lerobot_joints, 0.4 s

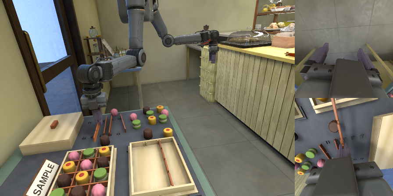R joints -2 5 108 91 4 -96 -36, -93 -648 1003, 0 -1 -100, -97 -25 0, 3. L joints 19 2 4 79 2 -98 -6, 541 286 1037, 0 0 -100, 0 -100 0, 94. Torso joints 695. Base. Camera 231 -1260 1369, -16 91 -39, 99 14 -8
{"right_j1.pos": -1.6, "right_j2.pos": 4.5, "right_j3.pos": 107.7, "right_j4.pos": 91.5, "right_j5.pos": 3.8, "right_j6.pos": -95.8, "right_j7.pos": -36.0, "right_grip.pos": 3, "left_j1.pos": 19.1, "left_j2.pos": 1.6, "left_j3.pos": 3.7, "left_j4.pos": 78.6, "left_j5.pos": 2.1, "left_j6.pos": -97.8, "left_j7.pos": -6.1, "left_grip.pos": 100, "t1.pos": 695.3, "forward.pos": 0.0, "left.pos": 0.0, "turn_left.pos": 0.0}

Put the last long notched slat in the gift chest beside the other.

{"right_j1.pos": -1.1, "right_j2.pos": 11.3, "right_j3.pos": 95.1, "right_j4.pos": 83.6, "right_j5.pos": 7.2, "right_j6.pos": -93.7, "right_j7.pos": -26.8, "right_grip.pos": 0, "left_j1.pos": 19.1, "left_j2.pos": 1.6, "left_j3.pos": 3.7, "left_j4.pos": 78.6, "left_j5.pos": 2.1, "left_j6.pos": -97.8, "left_j7.pos": -6.1, "left_grip.pos": 100, "t1.pos": 695.3, "forward.pos": -0.1, "left.pos": 0.0, "turn_left.pos": 0.0}
